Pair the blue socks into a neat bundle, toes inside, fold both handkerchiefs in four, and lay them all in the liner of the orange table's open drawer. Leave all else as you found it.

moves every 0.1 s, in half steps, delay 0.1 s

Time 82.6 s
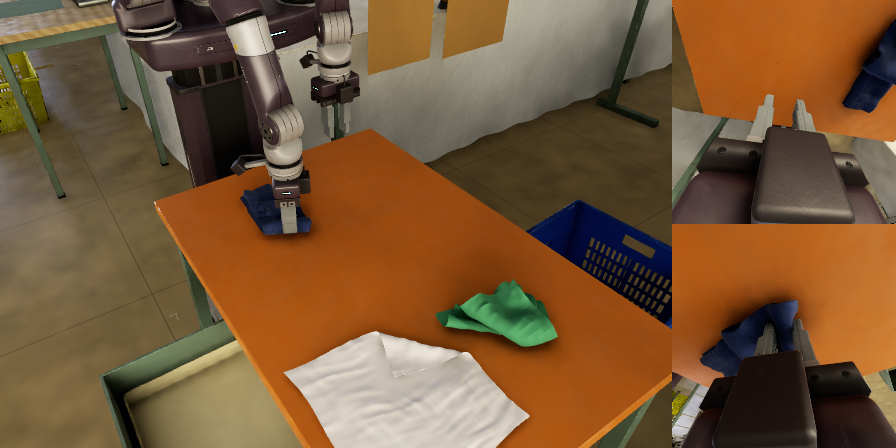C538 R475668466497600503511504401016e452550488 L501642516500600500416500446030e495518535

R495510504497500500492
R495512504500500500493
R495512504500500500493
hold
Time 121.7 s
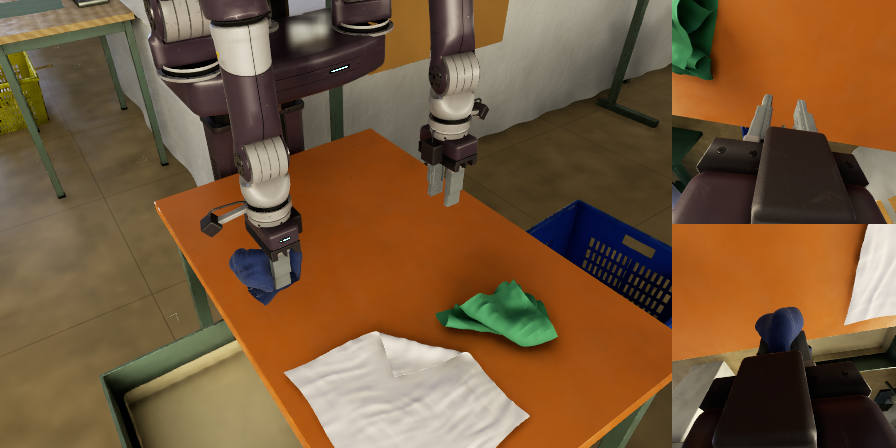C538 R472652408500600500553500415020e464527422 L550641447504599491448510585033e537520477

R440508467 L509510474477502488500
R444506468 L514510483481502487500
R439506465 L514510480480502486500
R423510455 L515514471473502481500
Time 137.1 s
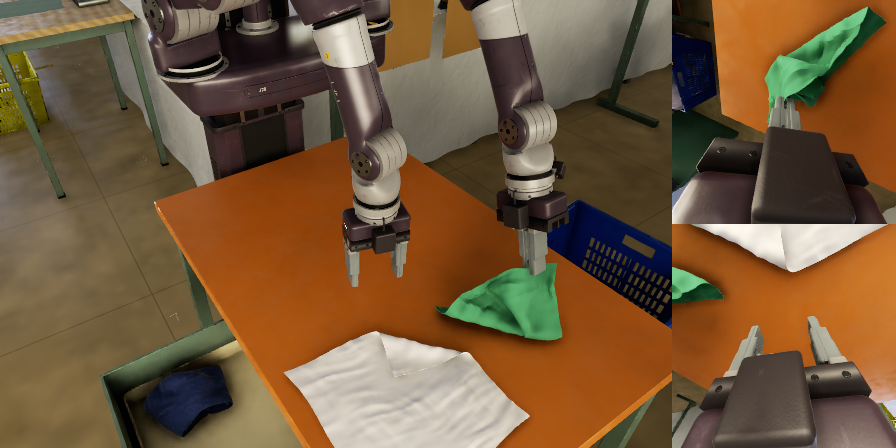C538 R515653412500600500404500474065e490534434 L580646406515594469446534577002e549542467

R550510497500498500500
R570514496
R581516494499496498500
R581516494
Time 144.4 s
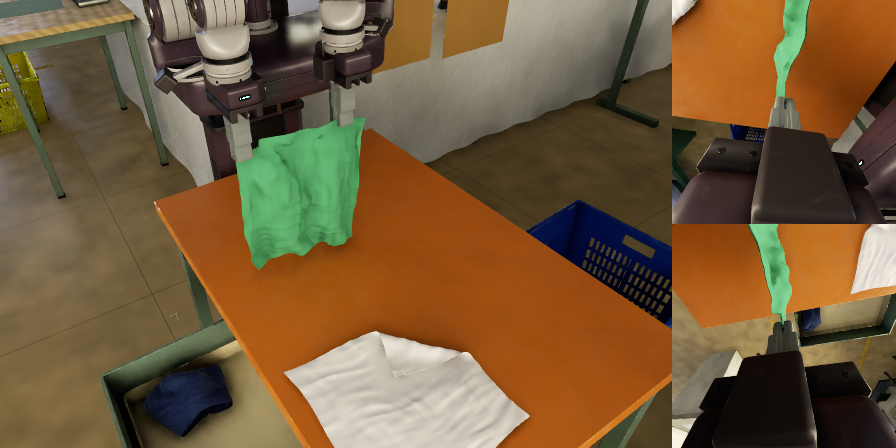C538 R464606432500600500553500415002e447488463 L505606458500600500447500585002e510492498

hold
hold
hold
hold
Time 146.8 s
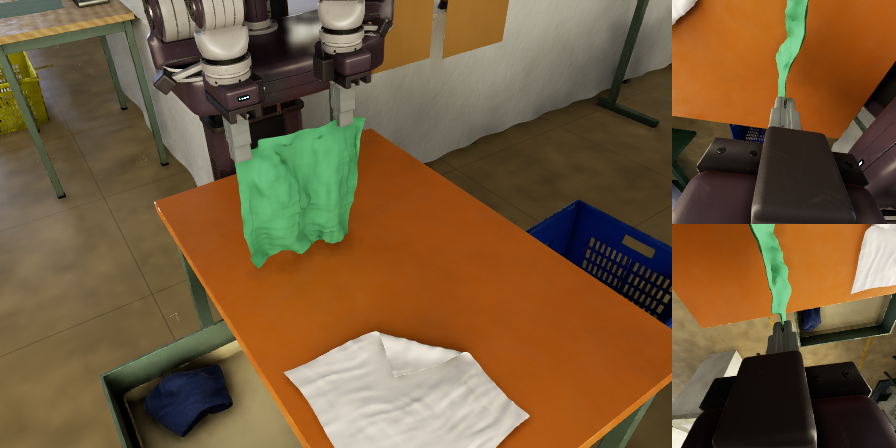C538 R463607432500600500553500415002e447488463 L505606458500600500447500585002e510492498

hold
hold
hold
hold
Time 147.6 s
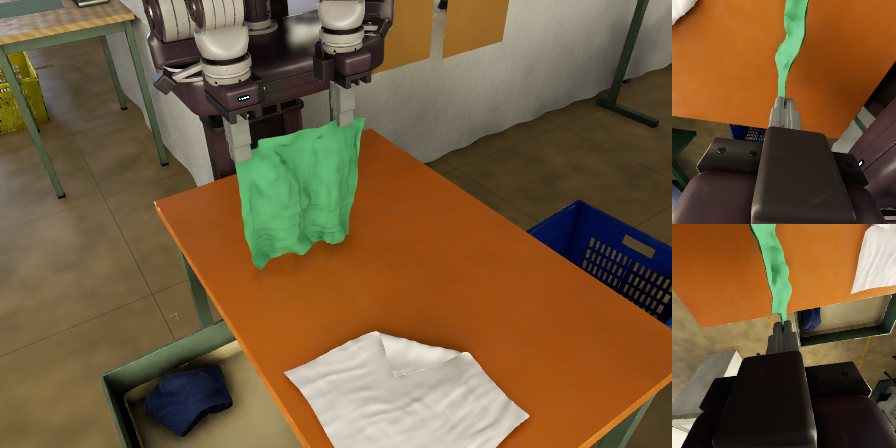C538 R463607432500600500553500415002e447488463 L505606458500600500447500585002e510492498

hold
hold
hold
hold
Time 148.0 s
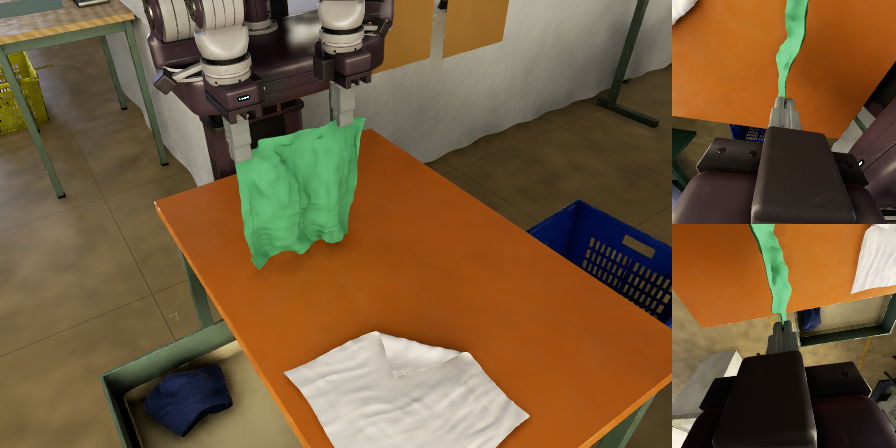C538 R463607432500600500553500415002e447488463 L505606458500600500447500585002e510492498

hold
hold
R510524484 L512526487
R520552465 L525552468
R531568447 L538566449
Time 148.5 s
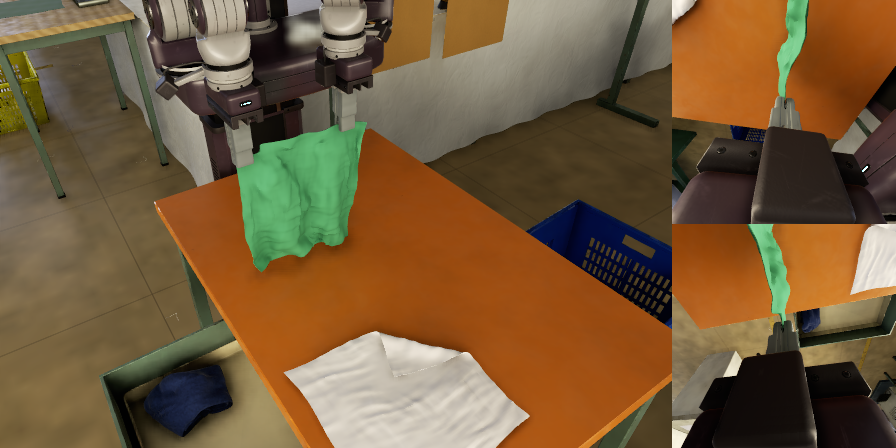C538 R464610430500600500553500415002e449490460 L506609456500600500447500585002e510493496

R538568436499500498500 L542568438
R542562433 L544564434
R544556431 L545556433
R546552430 L547550432
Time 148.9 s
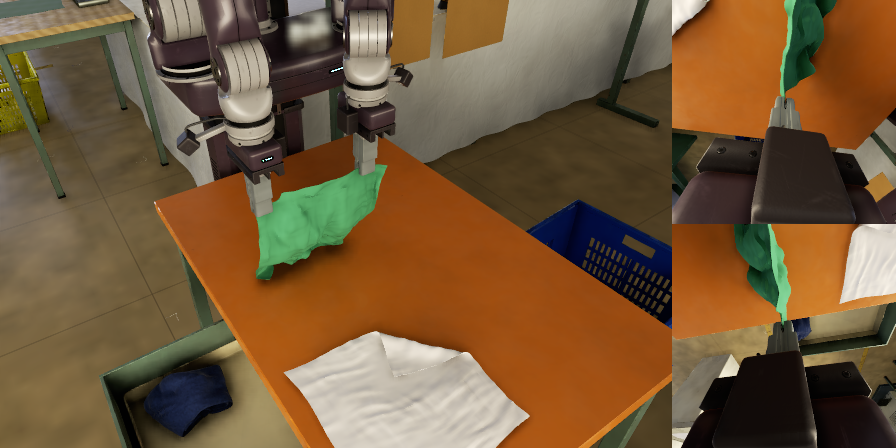C538 R472624416500600501553501415002e458501443 L515623443499600501447499585002e514505481

R547548429 L550550429
R550548426 L550548426
R552546425 L549546425
R549544425 L549544425
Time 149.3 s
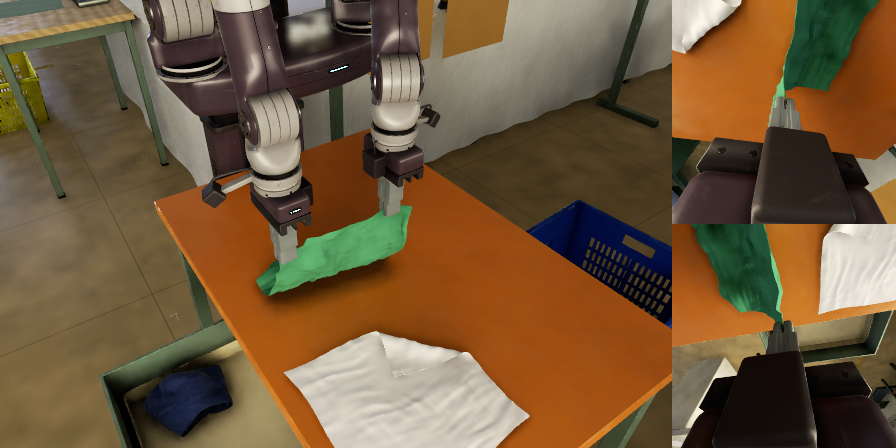C538 R484636399500600501553501415002e466518429 L526635425499600501447499585002e521523467

R546540430 L546542430
R534532450495500497500 L534534450494500500500
R516526479490500495500 L517524477489500499500
R491522518481500490500 L492520515479500497500
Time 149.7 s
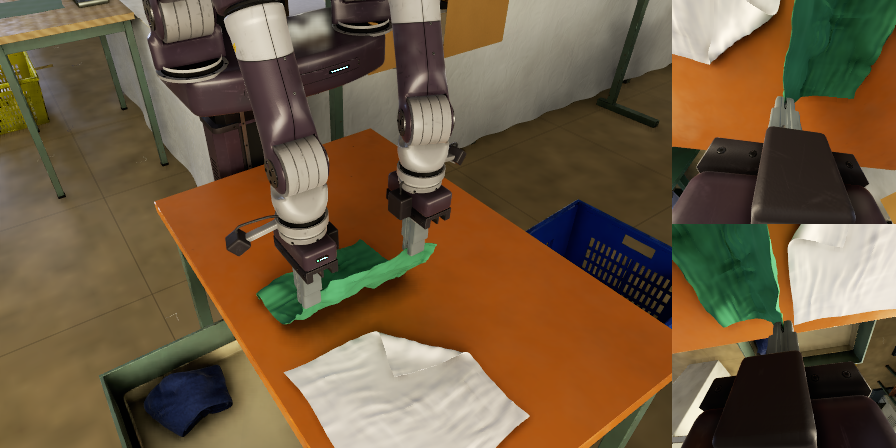C538 R490643388501600499553499415002e470527424 L533642414499600499447500585002e525533462

R473522549474500485500 L470520549469500495500
R461524562470500483500 L462524564465500496500
R459530560467500483500 L466528562465500496500
R467538554466500482500e492530506 L471534553463500497500e489502499
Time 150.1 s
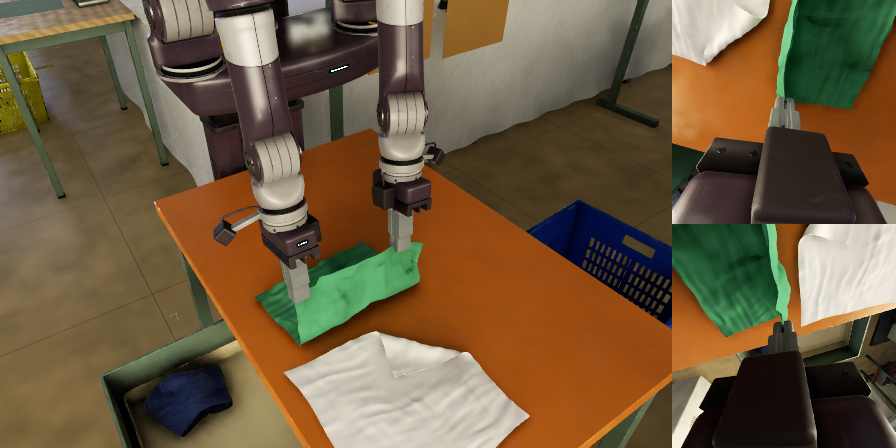C538 R483649399512597478551475418002e468526426 L526648425503597475447523582002e522528465

R472540547468500480500 L471538546462500498500e484532487
R477538538469500482500 L474538540463500500500
R480532532471500485500 L480532532466500500500
R488518520481500490500 L488518520479500500500
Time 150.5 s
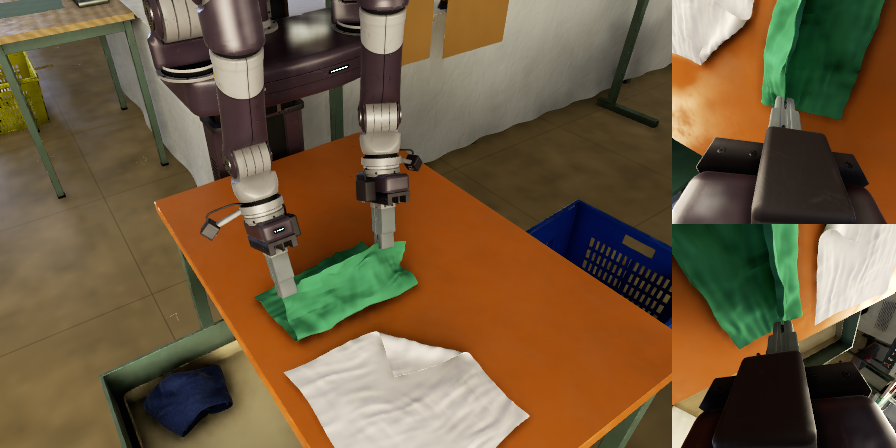C538 R479657407523589460547454425002e467534426 L521655433503588454447541574002e519534463

hold
R500500500 L501500502498500501500
hold
L501500502
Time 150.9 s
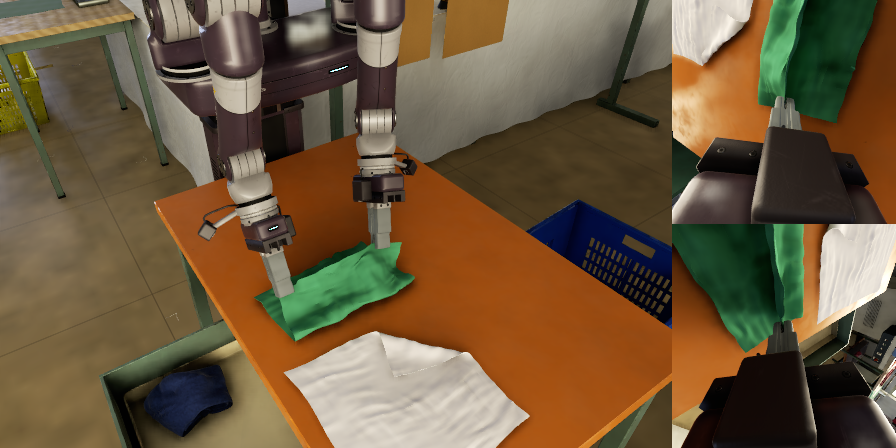C538 R478658408526585455546448428002e467540425 L520657434502585448447545572002e518539461

R497498503497500500500 L498500504
R488504510494500500500 L485506513494500502500
R476514518490500498500 L473512523490502503500
R470518520487502498500 L465516530487502503500
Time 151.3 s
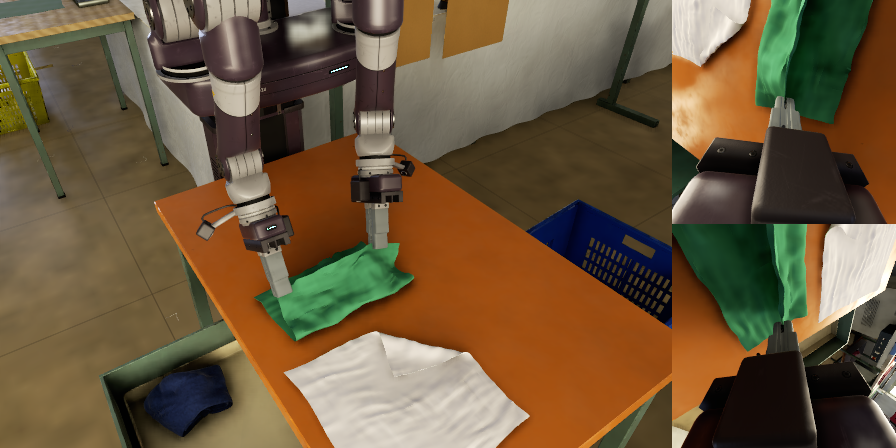C538 R476659409526584453546446429002e467542425 L518658436501584446447546571002e517540461

R468518522487502498500 L464518528487502506500
R468518522486502499500 L465520530488502508500
R470520523486502499500 L465518530488502508500
R471518522487502498500 L468516527488502508500
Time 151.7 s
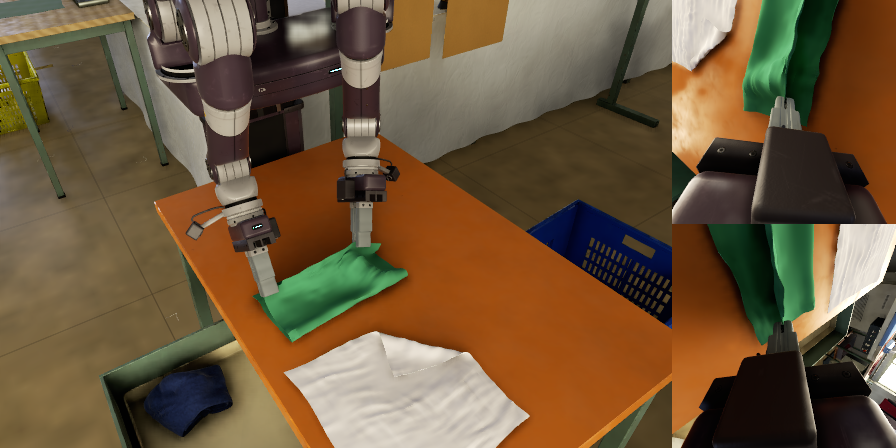C538 R469664414527578444544438435002e463555424 L509663442497578438445550567002e510551460

R474514519489500499500 L469516526490504506500
R483508511 L480510517494502505500
hold
hold
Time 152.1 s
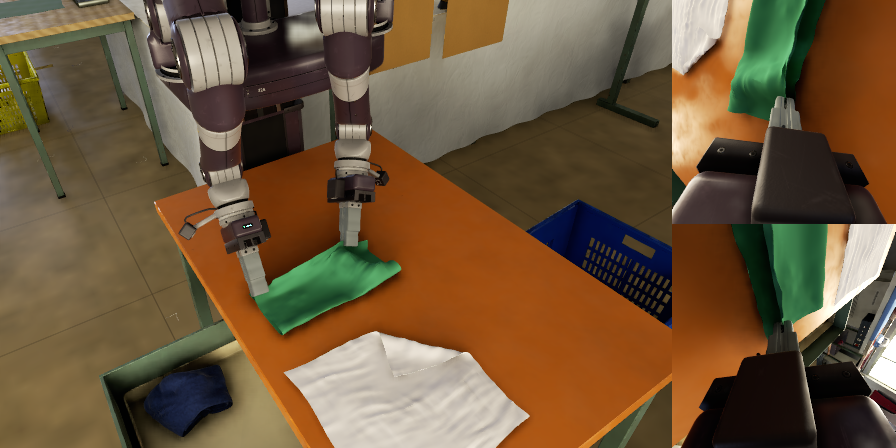C538 R465666416528575440544435438002e460561423 L505665445493575434444552565002e506557460

hold
hold
hold
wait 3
R492500512510502505500 L496500511510500499500
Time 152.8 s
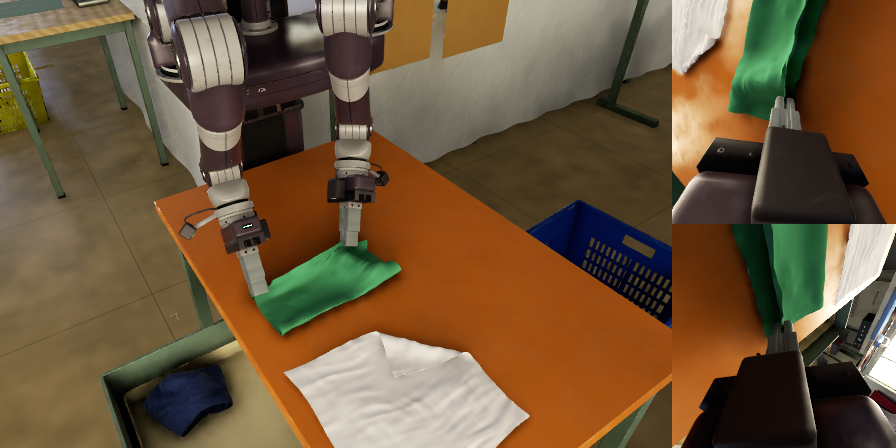C538 R465666416527576441544435438002e460561423 L505665445493575435444551565002e506557460

R485500523516502510500 L491500518520502499500
R487498519512500508500 L492498515516502500500
R494498508505500503500
hold
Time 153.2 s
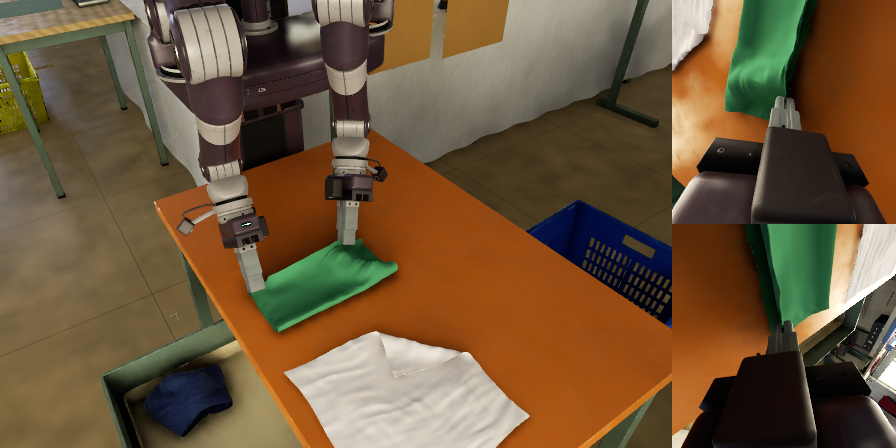C538 R463667420524581447546442433002e460557423 L504665447493581442445545570002e505553460

R501498502
R501498502500500500513 L501498502500498500513
R500498503
L500498503500500500500
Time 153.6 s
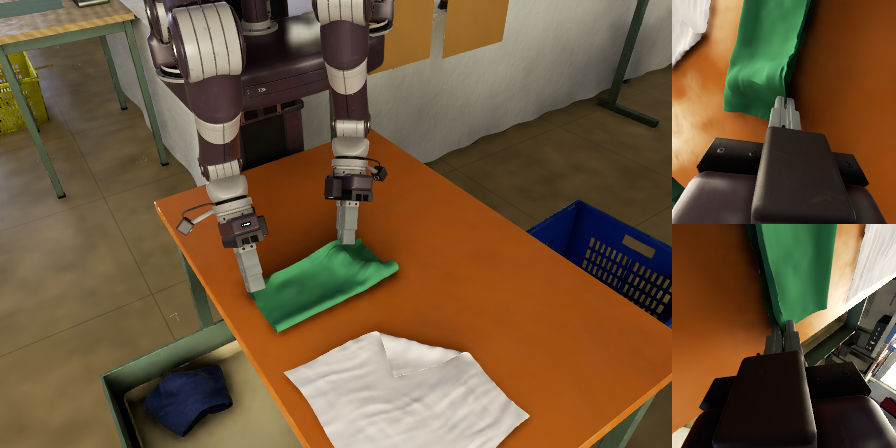C538 R463666419524581447546443432015e460557423 L504665447493581442445545570009e505553460

hold
R500494506 L501496504
R494472518501500502500 L503484513
R489448530508500504500 L504468523502500499500
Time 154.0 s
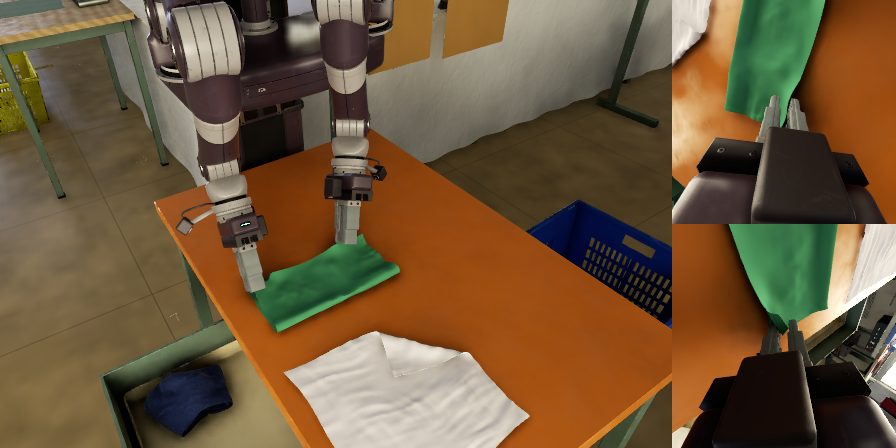C538 R463666420524582447546443432015e460555423 L504665448493581442445545570015e505552460

R495432531525504508500 L502452530509500498500
R504430526540510510500 L503442529519500497500
R525446521545524504500 L509444516530498498500
R545468517540538495500 L517450504537494497500
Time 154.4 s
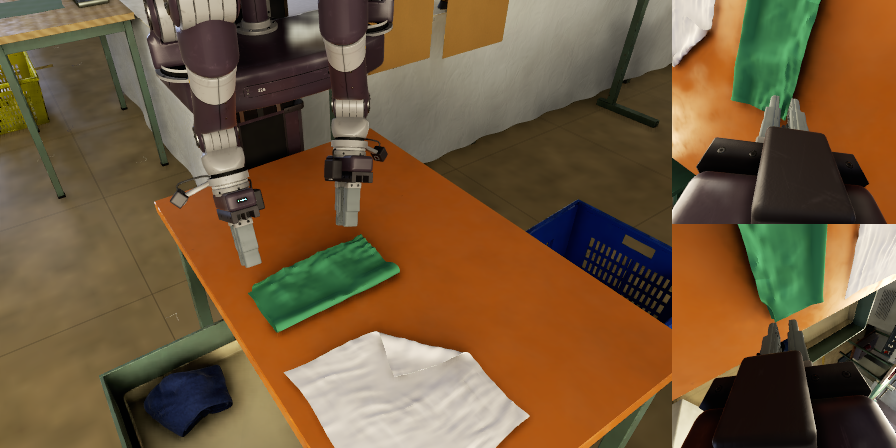C538 R462652426517592464544460420015e462531428 L505655453494587450445539574015e506536464

R560486515533548490500 L538462492537488497500
R564498517528554490500 L554472483530484498500
R567502517523556491500 L566482478523480499500
R567502517522556492500 L568490479518478500500
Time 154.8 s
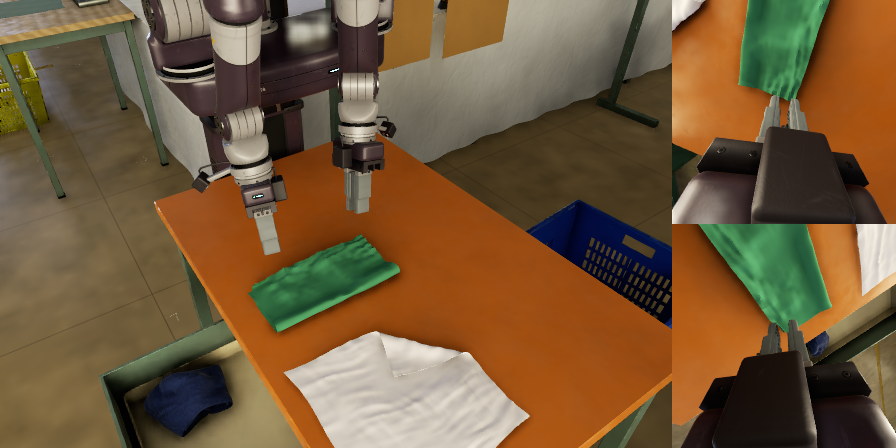C538 R474650428513597480510479403015e472525434 L513648451499596471439522576015e515523468

R568502518522558495500 L569492476516476500500
R567502517520558496500 L569494476514476501500
R565502515519558497500 L567494477514478501500
R564502517518558500500 L567494477514478501500
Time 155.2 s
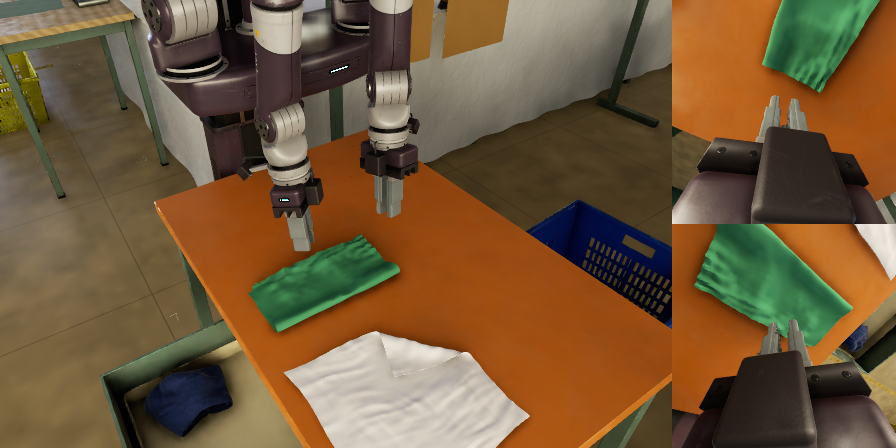C538 R487651431510599488473491404015e480525439 L526646446502598482428514568015e523522469

R567502517515558503500 L567492477514478504500
R568504518514560504500 L568492479514478504500
R571508519511558507500 L564494480511480504500
R574514519509552508500 L555496482510482502500
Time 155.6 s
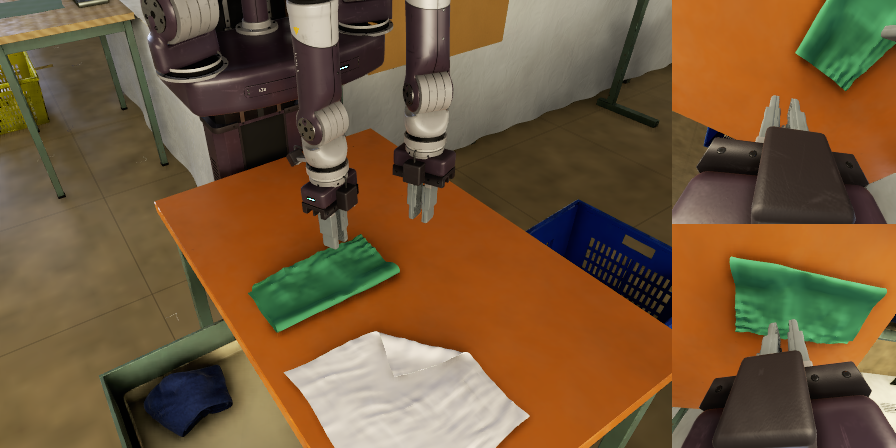C538 R500652434505600496435500424015e488526444 L541645441501600492418505557015e533523469

R567520517505536506500 L544494484508484501500
R550526515503520500500 L532494488507488502500
R528518508 L517496496
R508506504
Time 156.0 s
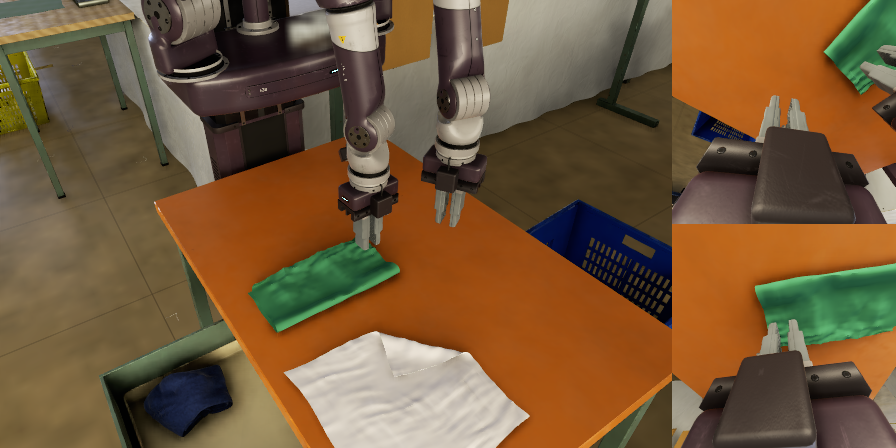C538 R514657437499600500417499444015e496532448 L551644437500600499412500547015e539526469

hold
R498498501500500500500 L497498500
R498498501
hold
